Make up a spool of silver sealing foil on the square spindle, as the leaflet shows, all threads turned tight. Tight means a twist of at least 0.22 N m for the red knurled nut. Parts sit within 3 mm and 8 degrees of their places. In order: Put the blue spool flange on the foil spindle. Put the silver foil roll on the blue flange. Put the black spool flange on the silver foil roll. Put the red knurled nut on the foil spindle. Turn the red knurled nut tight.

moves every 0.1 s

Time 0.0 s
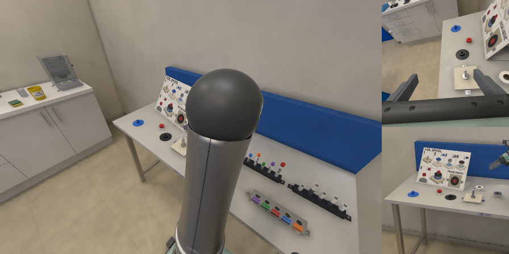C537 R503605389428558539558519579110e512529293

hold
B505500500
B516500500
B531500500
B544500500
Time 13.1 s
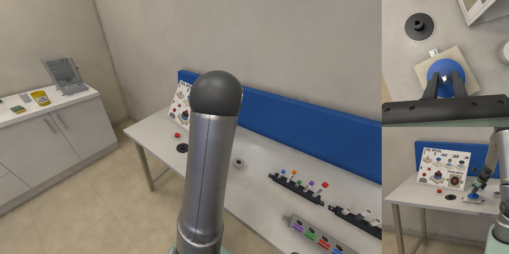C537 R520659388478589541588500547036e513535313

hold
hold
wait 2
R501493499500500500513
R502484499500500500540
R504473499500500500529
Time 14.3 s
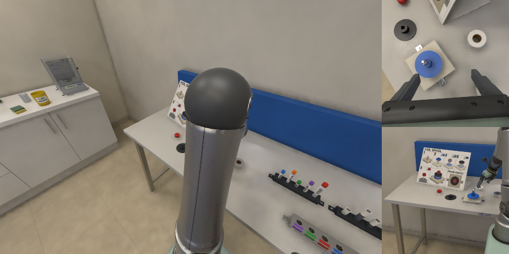C537 R539643382486590541595501530106e512530300

R555504482497517499500
R554504482497517499503
R548503484497516499500
R540503487497513499500
R528502491498509499500
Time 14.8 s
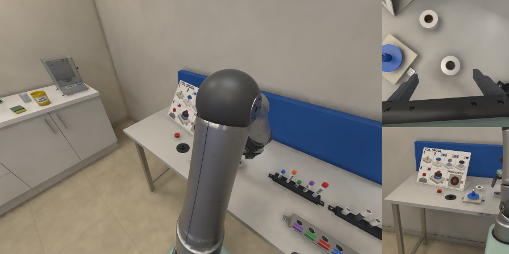C537 R565645373499592538600500502108e516531303

R517501495499505499500
R508501497
R502500499500501500500
hold
hold
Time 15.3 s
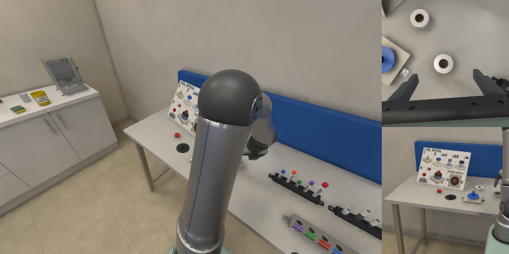C537 R568645372501592538600500498108e517532304

R499506502500500500497
R499513505
R498520509500499500487
R498526512500499500482
R498528512
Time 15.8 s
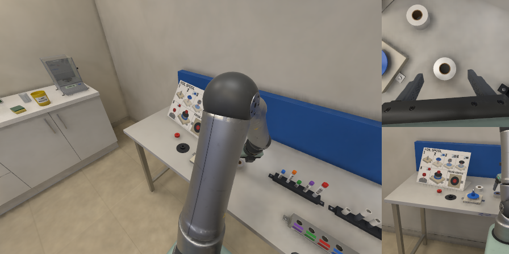C537 R567655377500593538600500499087e519535311

R498526510e513511517
R498523508
R500520505
R500516504
R500512502
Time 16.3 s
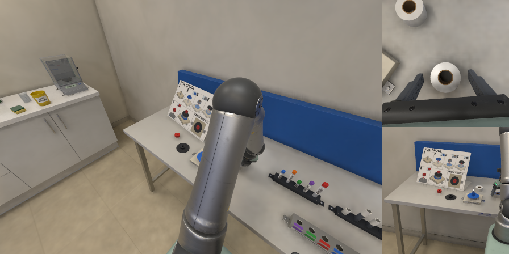C537 R567666380500593538600500499087e526540319

R500507501
R500502500500499500500
hold
hold
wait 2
R500500500500500500460
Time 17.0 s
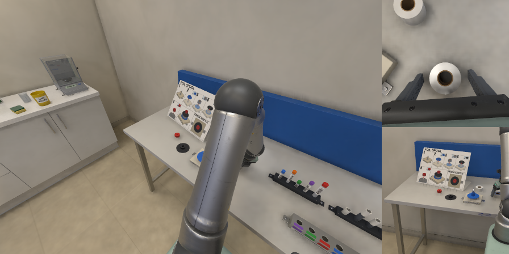C537 R567667380500593538600500500087e527541320

R500500500500500500460
R500500500500500500460
R500500500500500500490
R500500500500500500490
R500500500500500500490
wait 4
R498493501
R496485501
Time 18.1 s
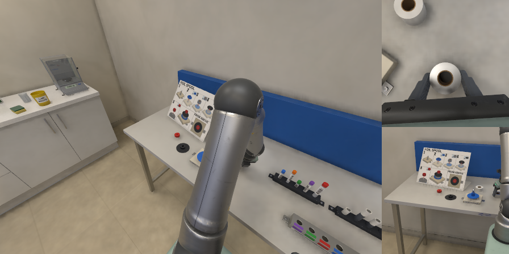C537 R567666380500593538600501499057e526541320

R493475501500499499500
R491467501
R486460502500498500500
R480458504500497501500
R470466505500495500500
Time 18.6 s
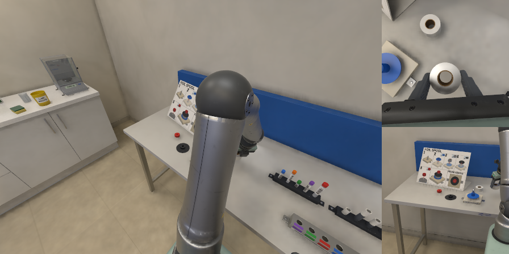C537 R561649381499592538600500502057e515533308

R460476507500493500500
R454488508500492500500
R452496508499492500500
R451500508500492501500
R454501508500492501500
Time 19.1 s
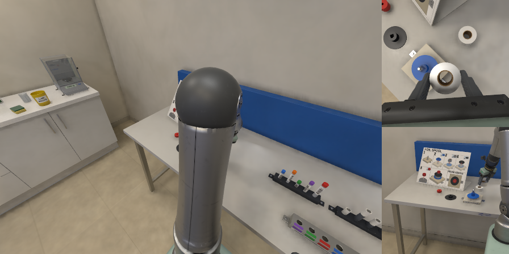C537 R535641386493593537599500517057e508530300

R462502506500493500500
R471504505500495500500
R483507503
R491509501
R496505500
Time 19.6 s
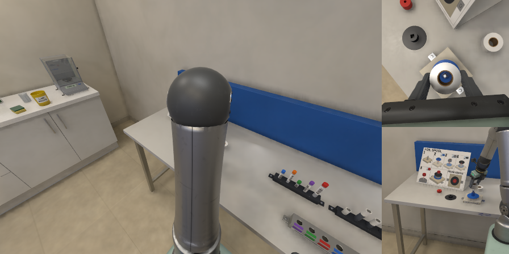C537 R521644388491593536597500524057e505530301

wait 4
R501500500
hold
hold
hold
R500501500
R500503500499500500500
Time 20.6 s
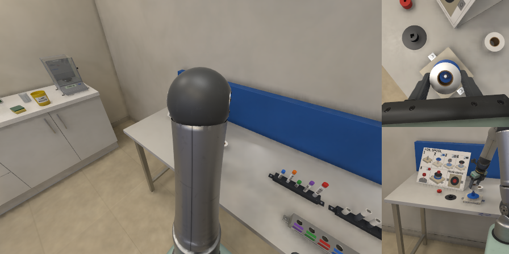C537 R521645388491593536597500524057e505530302

R500504501498500500500
R500505501498500499500
R500505500498500499500
R500504500
R500505500498500500500
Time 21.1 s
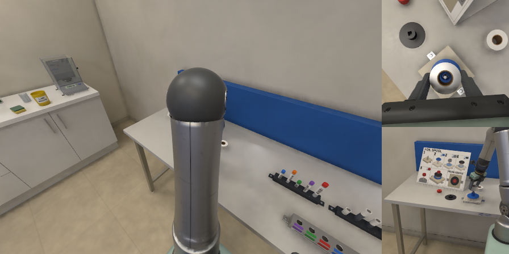C537 R521647388491594533597500524057e504531305

R500505500
R499505501498500499500
R499504501498500499500
R500505501498500500500
R501505500498500500500
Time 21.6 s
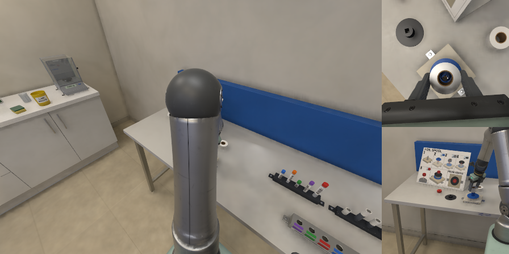C537 R521650389492595529597501524057e503533309

R500505500
R499504500498500499500
R500504500
R500504500498500499500
R500503500
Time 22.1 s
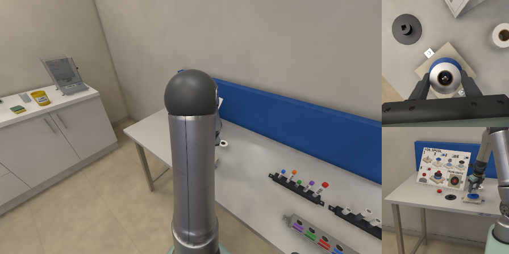C537 R521653389493596526597500524057e502534311

hold
R500500499
R501500498
R501500498502500501500
R500501498505500502500
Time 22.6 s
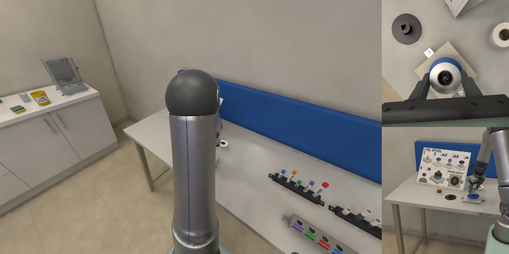C537 R521653388493596528597500524057e502534311

R500501498507500502500
R500501499507500502500
R500502500505500501500
R500504500
R500505501
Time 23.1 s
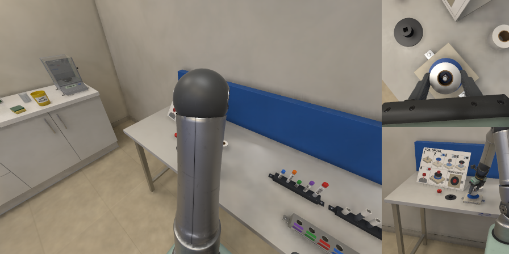C537 R521655388491593537597500524057e506533309

R500504501
R500504500
R500504499
R500505500
R500505500
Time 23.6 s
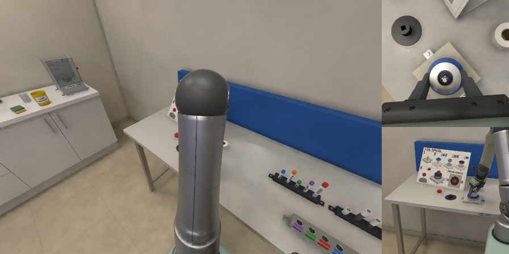C537 R521658388491593536597500524057e507534311

R500504500
R500504500
R500503500
hold
hold
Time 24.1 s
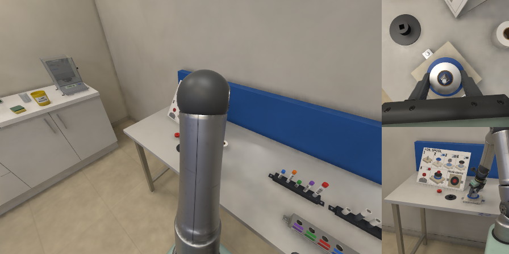C537 R521659388491593537597500524057e507534313

R500501500500500500513
hold
hold
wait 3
R500493500500500500505
R499485501500500500517
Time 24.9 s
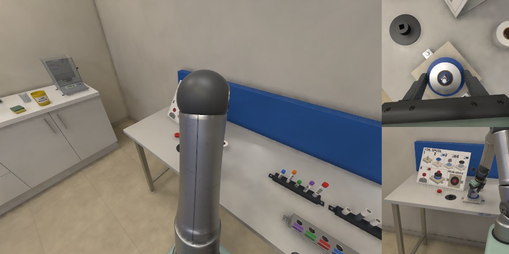C537 R521658388491593537597500524075e507534312

R496474502
R494467504500499500511
R483470510500498500500
R471479518501497500506
R461491525501496500500e492503508
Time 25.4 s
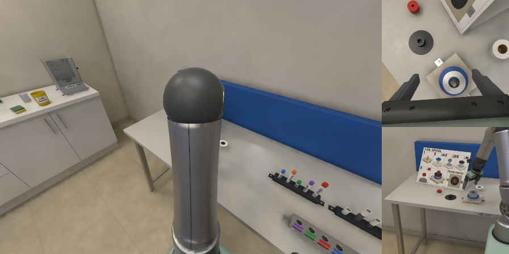C537 R513644393489592537596500527104e502531304

R457500528501495500504
R461504526501495500500
R466503520501496501500
R476502514501497501500
R486501509
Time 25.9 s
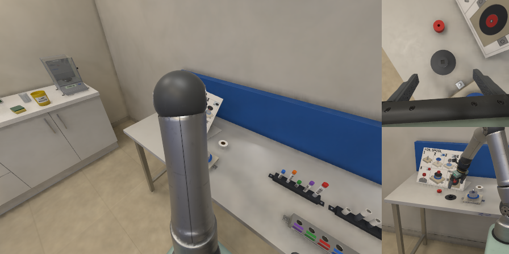C537 R493645405486592537594500535108e496535312

R493500504
hold
hold
R500506502500499500493
R499512505500500500472
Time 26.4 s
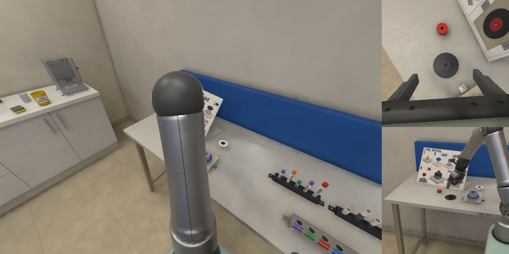C537 R492645406486592537594500535108e496536314

R497520509
R496526510500500500486
R496528511
R497526509
R497523507
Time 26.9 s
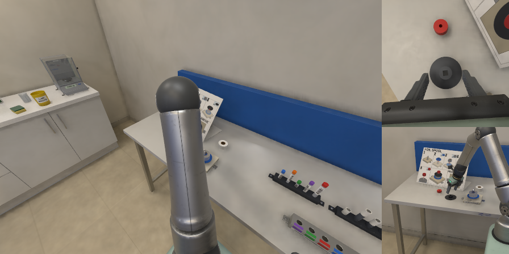C537 R490659412486592537594500535066e495542325

R499521505
R499517503
R499512502501500500497
R499506501
hold
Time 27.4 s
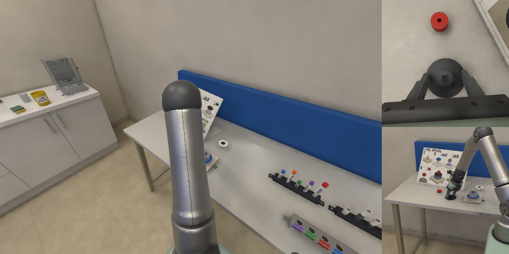C537 R489667414486591538594500535063e496546331

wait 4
R500500500500500500460
R500500500500500500460
R500500500500500500460
hold
hold
R500500500500500500460
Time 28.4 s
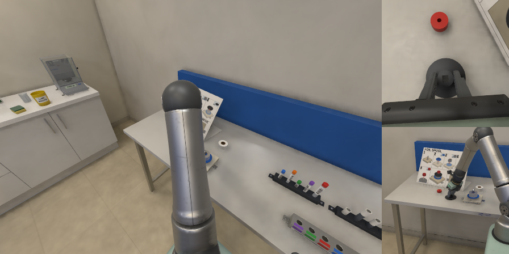C537 R489667414486591538594500535031e496546331

R500500500500500500490
R500500500500500500490
R500500500500500500490
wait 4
R501492499
R503483498500499500500
R504471496500498500500
R507462494499497500500
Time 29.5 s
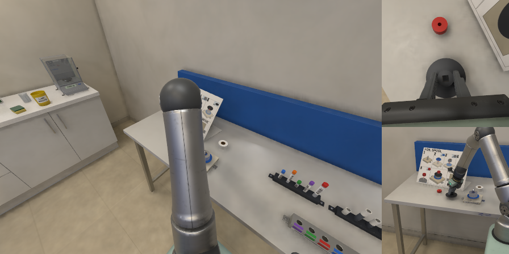C537 R490662413485591538593500536030e496542326

R512456490499495500500
R519457485500492500500
R529469478500487500500
R535483471500483500500
R539494469500482501500
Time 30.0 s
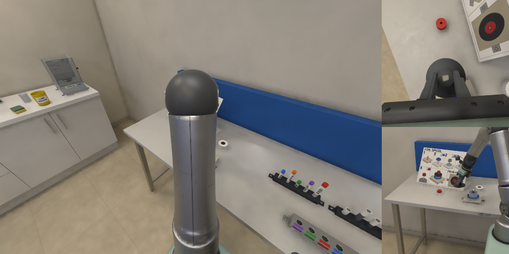C537 R503641402478591534584500554030e503534310

R539500468500482501500
R533503473499485500500
R526504479499489500500
R517507486500494500500
R509510493500498500500
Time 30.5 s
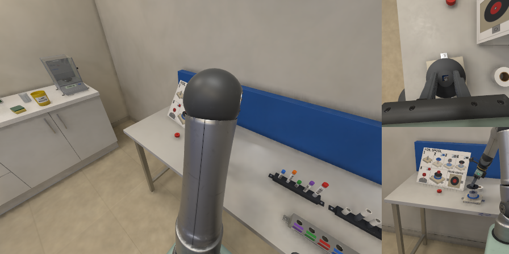C537 R519643389470591528568501573030e511532307

R503507498
hold
hold
hold
hold
R500502500500499499500
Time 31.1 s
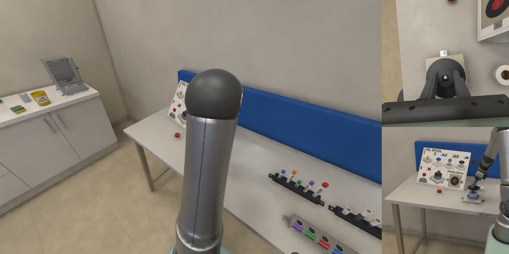C537 R520644388470591527568500573030e511533308

R499504500e504501501
R499505500500499500500
R501504499
R500504500
R500505500
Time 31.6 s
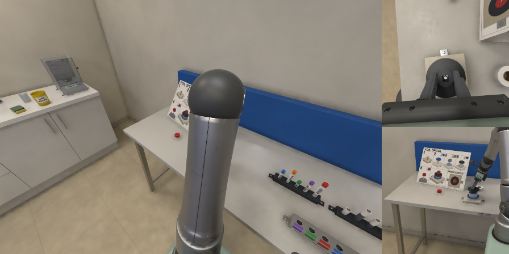C537 R520647388470591527567500574030e513533309

R500505500
R500504500
R500504500
R500505500
R500505500
